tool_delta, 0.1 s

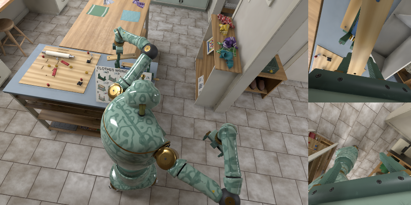R 420 946 323, 1 100 0, 60 -1 -80, 110. L -195 947 1017, -14 99 1, 20 4 -98, 45. Base. Camera 1219, 7 84 54, 100 -9 0

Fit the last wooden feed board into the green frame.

R500500500500500500500 L555528499502498522490 B500500500
